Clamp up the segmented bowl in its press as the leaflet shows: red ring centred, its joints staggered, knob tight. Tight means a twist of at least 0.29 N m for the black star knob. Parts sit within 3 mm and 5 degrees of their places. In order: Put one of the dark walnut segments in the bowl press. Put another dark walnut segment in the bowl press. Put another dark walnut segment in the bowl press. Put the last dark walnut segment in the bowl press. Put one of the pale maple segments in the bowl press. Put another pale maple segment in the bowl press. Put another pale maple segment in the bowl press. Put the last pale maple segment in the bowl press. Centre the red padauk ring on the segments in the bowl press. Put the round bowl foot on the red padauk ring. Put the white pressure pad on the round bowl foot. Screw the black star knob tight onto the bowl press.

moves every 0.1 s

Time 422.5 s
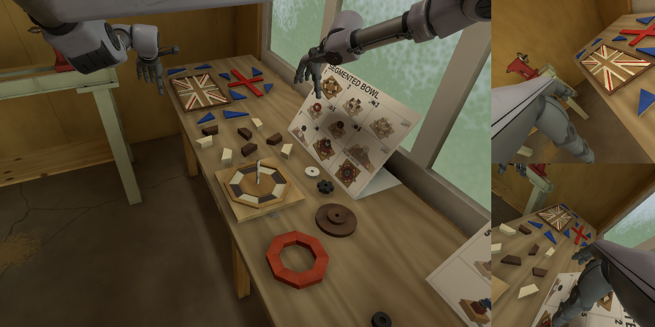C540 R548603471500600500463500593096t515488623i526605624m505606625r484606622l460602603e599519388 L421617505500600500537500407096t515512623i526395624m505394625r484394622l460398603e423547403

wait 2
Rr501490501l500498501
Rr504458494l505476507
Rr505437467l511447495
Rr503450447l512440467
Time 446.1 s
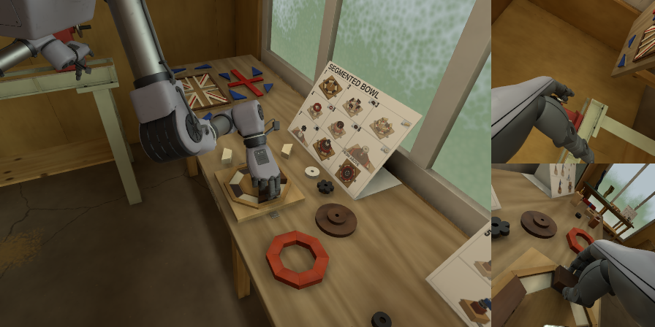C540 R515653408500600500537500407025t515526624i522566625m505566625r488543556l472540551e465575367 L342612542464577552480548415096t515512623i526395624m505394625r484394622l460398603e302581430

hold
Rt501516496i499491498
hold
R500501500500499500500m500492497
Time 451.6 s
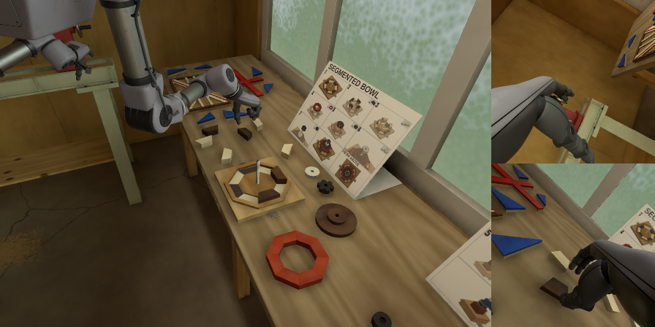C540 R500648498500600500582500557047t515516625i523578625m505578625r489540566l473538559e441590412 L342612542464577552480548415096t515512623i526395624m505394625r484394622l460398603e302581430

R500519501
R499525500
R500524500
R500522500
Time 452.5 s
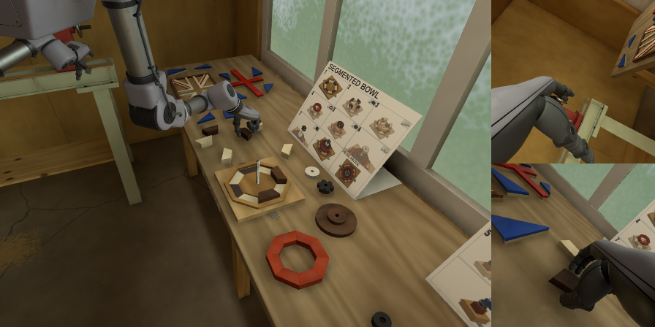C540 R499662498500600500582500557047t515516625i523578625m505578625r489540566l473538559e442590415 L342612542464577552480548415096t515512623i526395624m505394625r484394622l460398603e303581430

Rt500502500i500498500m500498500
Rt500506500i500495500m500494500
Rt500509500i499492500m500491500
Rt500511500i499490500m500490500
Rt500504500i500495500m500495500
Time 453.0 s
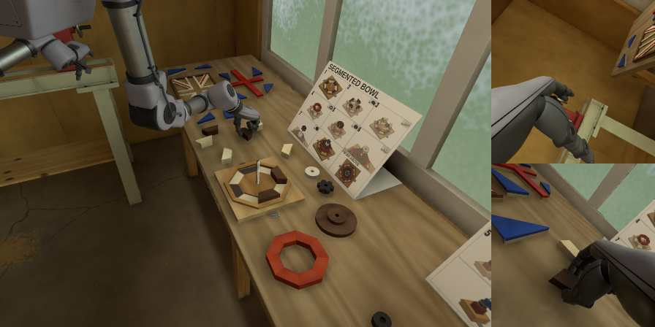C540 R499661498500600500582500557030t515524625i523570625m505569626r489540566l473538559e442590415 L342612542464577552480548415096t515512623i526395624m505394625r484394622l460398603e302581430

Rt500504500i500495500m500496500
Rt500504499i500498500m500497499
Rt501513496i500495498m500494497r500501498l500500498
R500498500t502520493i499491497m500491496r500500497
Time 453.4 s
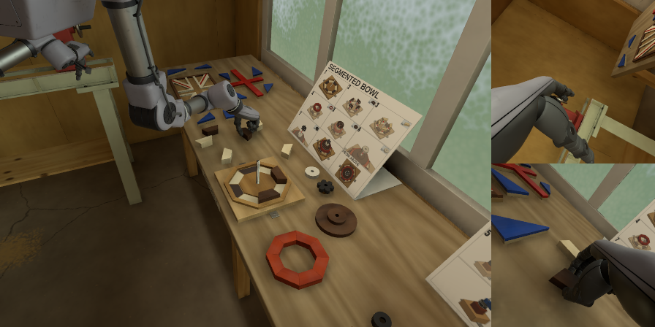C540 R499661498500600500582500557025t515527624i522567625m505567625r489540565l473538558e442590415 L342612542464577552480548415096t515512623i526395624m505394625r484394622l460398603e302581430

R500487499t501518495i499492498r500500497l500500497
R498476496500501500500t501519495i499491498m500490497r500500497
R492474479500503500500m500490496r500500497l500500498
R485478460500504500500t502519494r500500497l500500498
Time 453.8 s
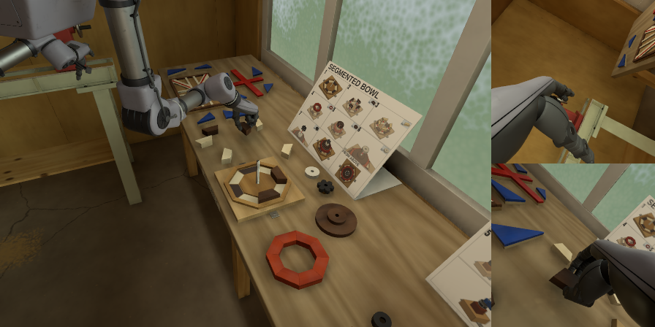C540 R497652493500600501584500555025t515527624i522567625m505567625r489540561l473538555e440590410 L342612542464577552480548415096t515512623i526395624m505394625r484394622l460398603e302581430

R480488445499505500500t502518494r500501497l500500498
R477493438499507500500
R477496435500507500500t502517495m500491497r500501497l500501498
R479497436500507500500
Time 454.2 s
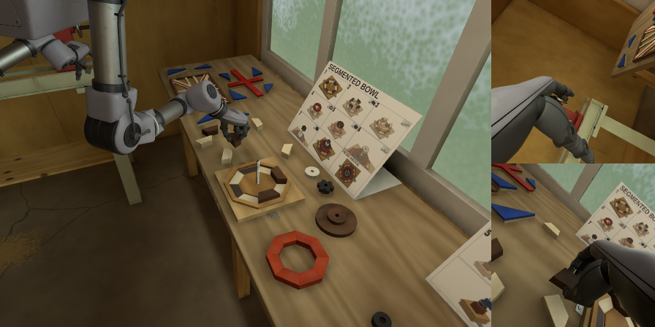C540 R488649467500600500588499547025t515527624i522567625m505567625r488541557l473538553e429586388 L342612542464578552480548415096t515512623i526395624m505394625r484394622l460398603e302581430

R482498434500507500500t501519494r500501498l500501498
R487498434500506500500
R496499432499505501500
R506499434499504501500t502518495m500490496r500501500l500501499
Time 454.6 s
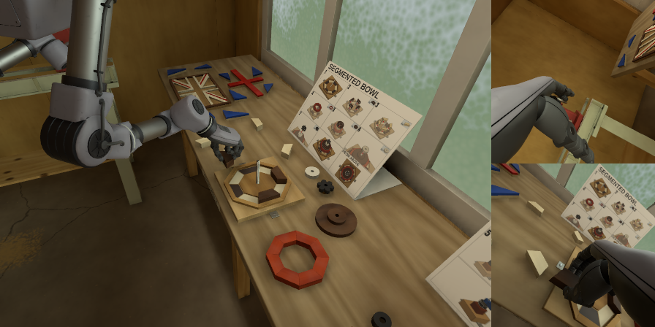C540 R484648439500600500592500539025t515528624i522567625m505567625r488542556l473539552e424575364 L341612542464578552480548415096t515512623i526395624m505394625r484394622l460398603e302581430

R516500438500503500500
R522503447500502500500
R519510463
R510514481
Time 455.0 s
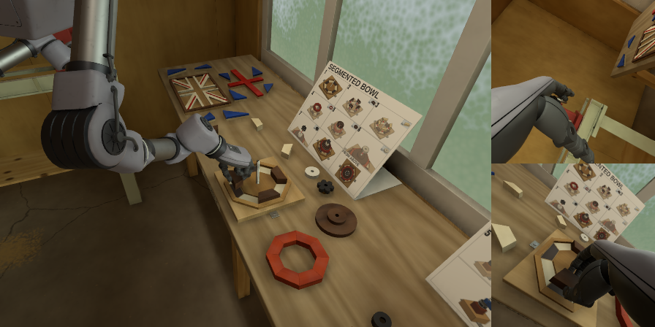C540 R492651419500600500593500537025t515527624i522567625m505567625r488543556l472540551e439562346 L342612542464578552480548415096t515512623i526395624m505394625r484394622l460398603e302581430

R502511494
hold
hold
hold
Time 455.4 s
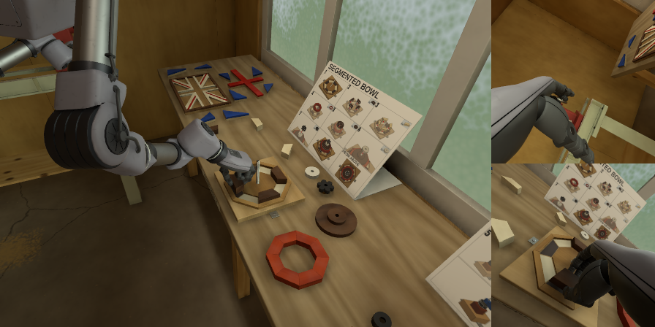C540 R492652418500600500593500537025t515527624i522567625m505566625r488543556l472540551e440562345 L342612542464577552480548415096t515512623i526395624m505394625r484394622l460398603e302581430

R501503501
R502505501500499499500
R502506501
R500506500
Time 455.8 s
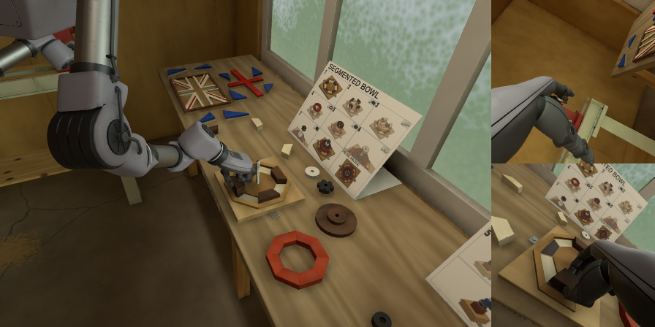C540 R492654419501600500593499538025t515527624i522567625m505566625r488543556l472540551e440563346 L342612542464577552480548415096t515512623i526395624m505394625r484394622l460398603e302581430

R498505499
R496504498
R497504499
R499505499
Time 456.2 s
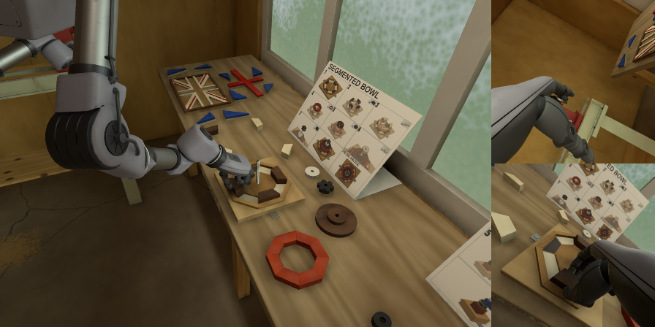C540 R491656418501600500593499538025t515527624i522567625m505567625r488543556l472540551e439564347 L342612542464577552480548415096t515512623i526395624m505394625r484394622l460398603e303581430

R500504500
R500502500
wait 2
Rt501509498i500495499m500495499
R500499500t500501500i500499500m500499500
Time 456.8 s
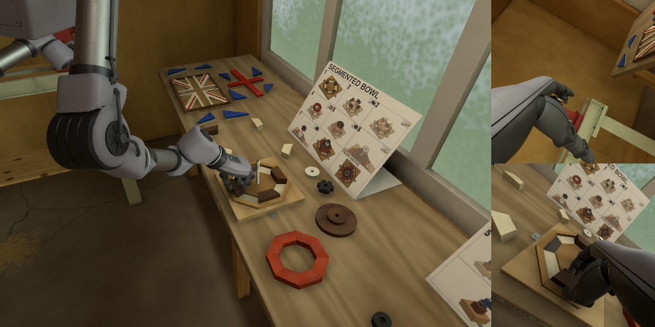C540 R492657418501600500593499538025t515527624i522567625m505567625r488543556l472540551e439564348 L342612542464577552480548415096t515512623i526395624m505394625r484394622l460398603e303581430

R500498500t500499500i500501500m500501500
Ri500501500
R500499500t500500499i500501500m500501500
R500497500t500499500i500501500m500501500
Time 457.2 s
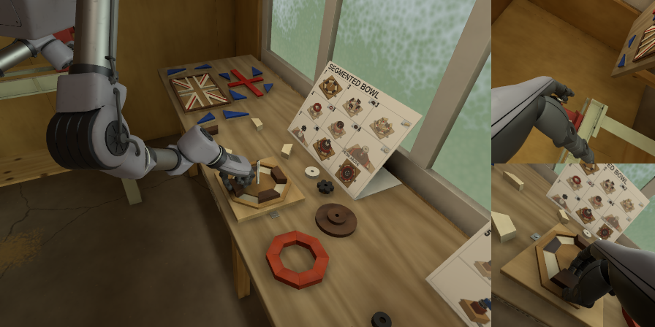C540 R492657418501600500593499538029t515525624i522569625m505568625r488543556l472540551e439564347 L342612542464577552480548415096t515512623i526395624m505394625r484394622l460398603e302581430

R499487503500498501500t500495500i500505500m500505500
R495478508500495501500t500492500i501508500m500508500r500498504l500499504
R487480526500485500500t500492500i501508500m500508500r500497506l501498505
R477488545500474500500r500497507l501498506
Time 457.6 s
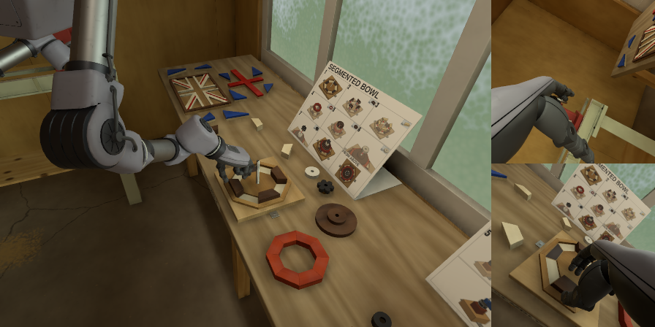C540 R489650423500600500588500547043t515518624i523576625m505576626r488541559l473538554e437563346 L342612542464578552480548415096t515512623i526395624m505394625r484394622l460398603e303581430

R472495557500468500500r500499506l500499505
R471497561500465500500
R474498562500464500500
R476498564501463501500r500500501l500500501
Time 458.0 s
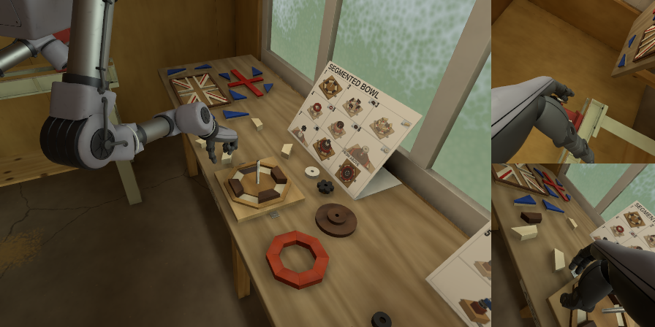C540 R478648447501600499556500583047t515516624i523578625m505578625r489540565l473537559e427573360 L342612542464577552480548415096t515512623i526395624m505394625r484394622l460398603e303581430

R480499565501464501500
R482499567500464501500
R485499566500464501500
R487498565500464501500
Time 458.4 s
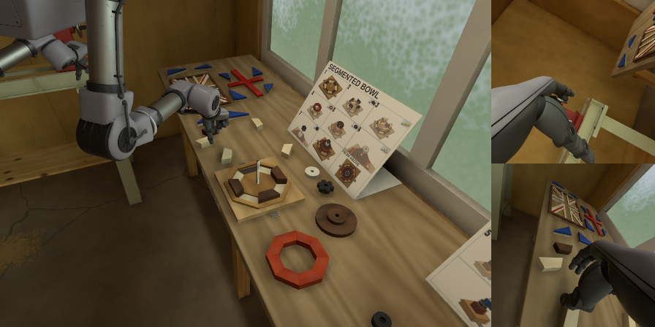C540 R470648475500600500507500600047t515516624i523578625m505578625r489540566l473537560e430585382 L342612542464577552480548415096t515512623i526395624m505394625r484394622l460398603e303581430

R490498564500465501500
R492499559500469501500
R494499546500476501500
R496499530500484501500
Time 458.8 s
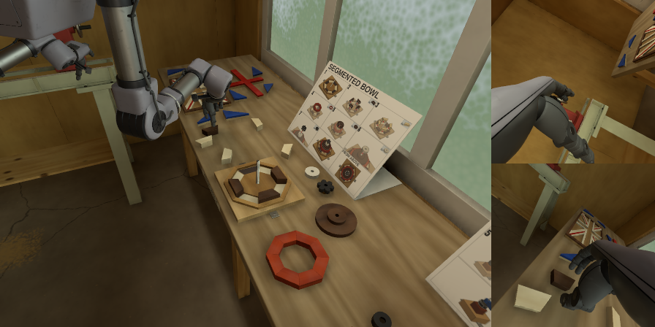C540 R466647499500600500463500593047t515516624i523578625m505578625r489540566l473537560e439590408 L342612542464577552480548415096t515512623i526395624m505394625r484394622l460398603e303581430

R498500515500491500500
hold
hold
hold
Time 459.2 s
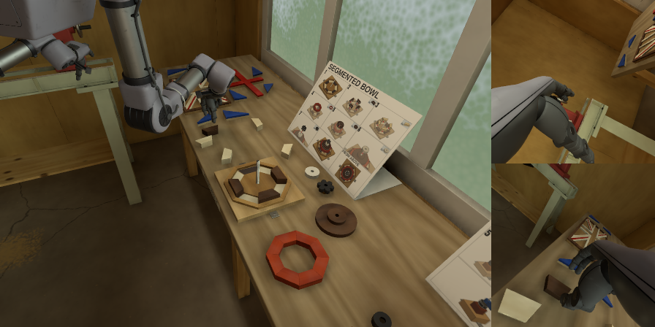C540 R466647503500600500456500590047t515516624i523578625m505578625r489540566l473537560e440590413 L342612542464577552480548415096t515512623i526395624m505394625r484394622l460398603e303581430

hold
R500510500
R499520499
R499525499
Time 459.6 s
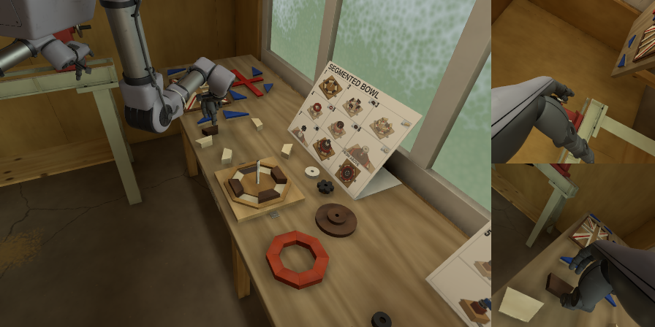C540 R465651503500600500456500590047t515516624i523578625m505578625r489540566l473537560e441590413 L342612542464577552480548415096t515512623i526395624m505394625r484394622l460398603e302581430

R500525500500501500500
R500522500
R500517500500500500500
R500511500
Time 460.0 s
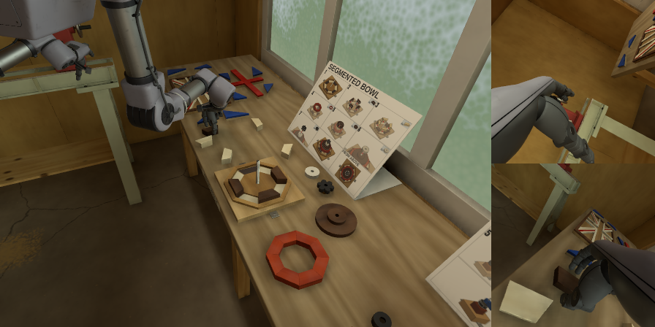C540 R465661503500600500457500590047t515516624i523578625m505578625r489540566l473537560e442590415 L342612542464577552480548415096t515512623i526395624m505394625r484394622l460398603e303581430

hold
hold
hold
Rt500503500i500496500m500496500
Rt500507500i499493500m500493500
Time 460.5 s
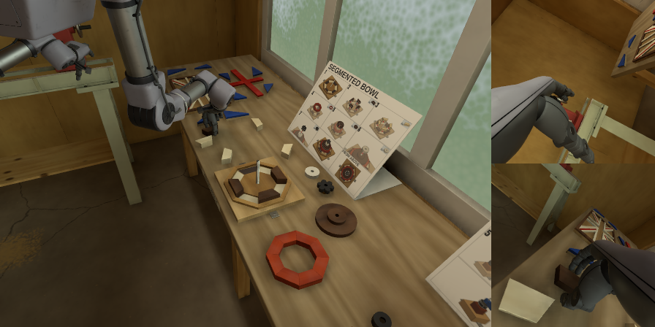C540 R465662503500600500456500590044t515517624i523576625m505576625r489540566l473537560e442590415 L342612542464577552480548415096t515512623i526395624m505394625r484394622l460398603e303581430

Rt500510500i499490500m500490500
Rt500511500i500495500m500495500
Rt500503500i499495500m500494500
Rt500503500i500496500
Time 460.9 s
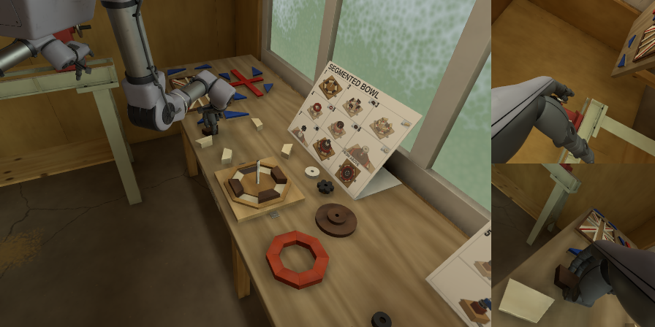C540 R465662503500600500456500590028t515525624i522568626m505568626r489540566l473537560e442590415 L342612542464577552480548415096t515512623i526395624m505394625r484394622l460398603e302581430

Rt501505499i500496499m500496498l500500499
Rt502514496i500494498m500494497r500500497l500500498
Rt502521493i499491497m500491496l500500497
Rt502520494r500500497
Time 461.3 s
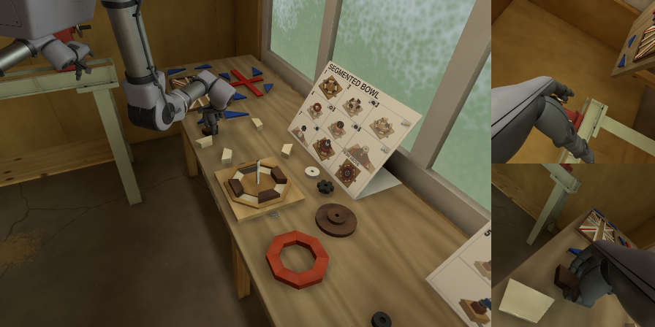C540 R465662503500600500456500590025t515527624i522567625m505567625r489540563l473537557e442590415 L342612542464577552480548415096t515512623i526395624m505394625r484394622l460398603e302581430

R500494500t502520494i499489497m500490496r500500497l500500498
R500483500l500500498
R505476492r500500497l500500498
R512474480500501500500m500490497r500501497l500500498
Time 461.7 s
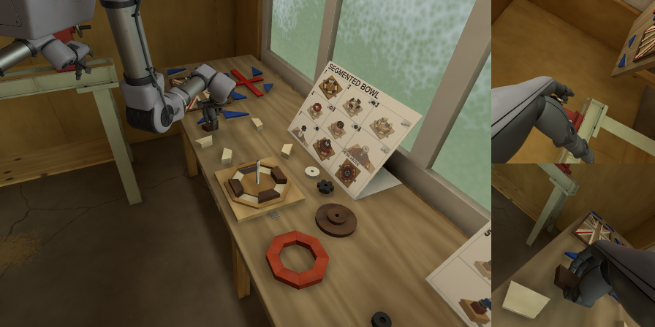C540 R467654501500600500457500590025t515527624i522567625m505566625r489540560l473537555e441590412 L342612542464577552480548415096t515512623i526395624m505394625r484394622l460398603e302581430

R521481465
R527489454500501500500r500501498l500501498
R530496448500502501500
R531498447500502501500t501520494r500501498l500501498
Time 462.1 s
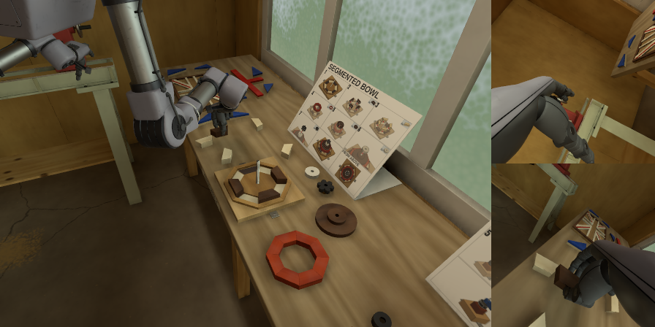C540 R478650481500600500459500591024t515527624i522567625m505566625r488541557l473538553e452588393 L342612542464578552480548415096t515512623i526395624m505394625r484394622l460398603e302581430

R531498448500502500500
R531497448500502500500
R530497448t502520494r500501499l500501499
R531498448500502500500
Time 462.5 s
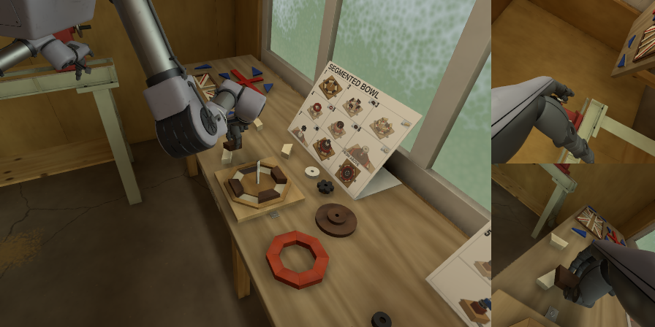C540 R491649459500600500461500592024t514527624i522566625m505566625r488542556l472539551e472575370 L342612542464578552480548415096t515512623i526395624m505394625r484394622l460398603e302581430

R530499450
R528500453500502501500
R521505465
R513512478
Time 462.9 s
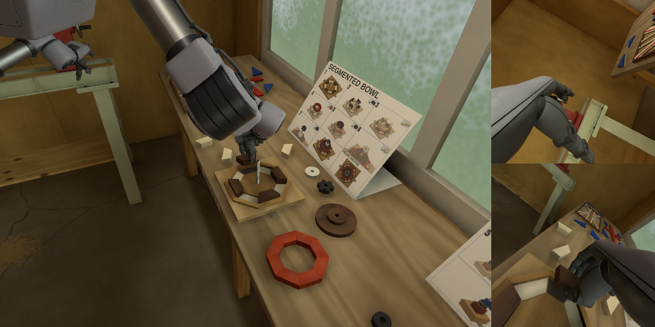C540 R501650442500600500463500593024t514527624i522566625m505566625r488543555l472539551e489555358 L342612542464578552480548415096t515512623i526395624m505394625r484394622l460398603e302581430

R504513491
R500507498
hold
hold
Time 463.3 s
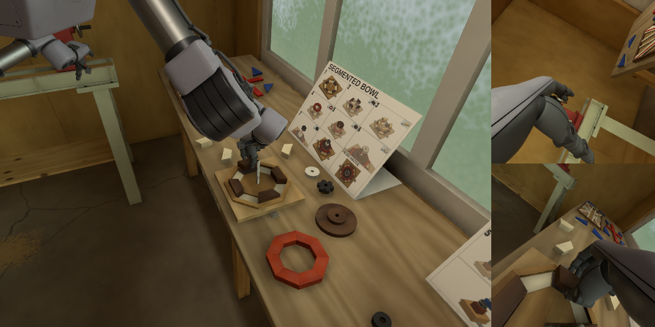C540 R502652440499600500463500593024t514527624i522566625m505566625r488543555l472539551e488556358 L342612542464577552480548415096t515512623i526395624m505394625r484394622l460398603e302581430

Rt503519494i499490497l500501500
R500501500
R501504499500500499500
R501506499
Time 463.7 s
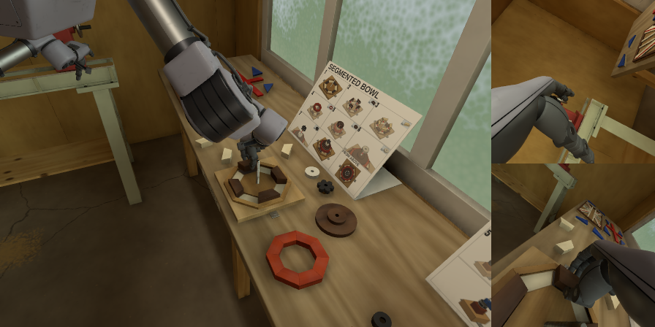C540 R502654440500600500463500593024t515527624i522566625m505566625r488543555l472540551e488557358 L342612542464577552480548415096t515512623i526395624m505394625r484394622l460398603e303581430

R500507500
R500506501
R499504502
R499504503
